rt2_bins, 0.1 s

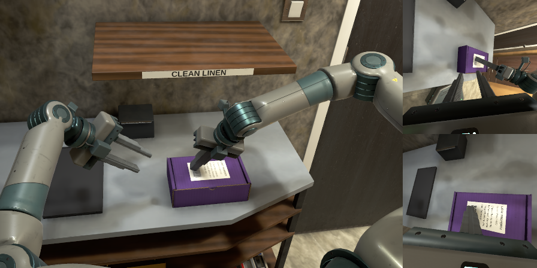R 672 105 87, 46 24 -86, -25 -89 -38, 0. L 646 276 179, 3 -74 -67, 3 -67 74, 40. Base. Camera -90 502 827, 71 -38 -59, -43 -90 6

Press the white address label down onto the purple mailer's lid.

0 128 126 140 128 128 128 255 128 128 128 128 128 128 175 128 128 128
